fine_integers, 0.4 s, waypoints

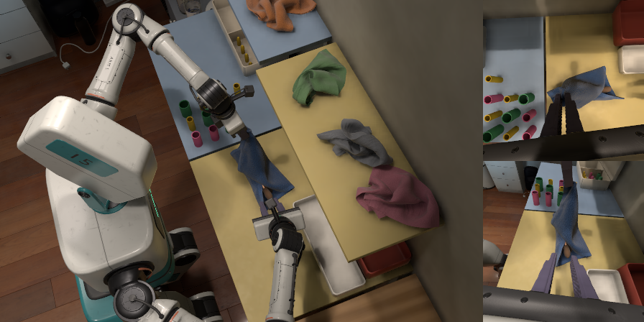R 437 -31 122, 7 71 -70, 99 -10 -1, 30. L 445 190 177, 25 3 -97, 12 -99 0, 8. Base. Camera 267 -600 1515, 9 46 -88, 93 -35 -9
43739,-3144,12183,-18603,-16727,-7680,2982,44452,18982,17732,-30977,-1817,-3993,750,0,0,0

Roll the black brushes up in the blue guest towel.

43735,-3134,12178,-18554,-16628,-7861,2982,50211,19797,17806,-30552,-1420,-6224,633,-6,-1,-2
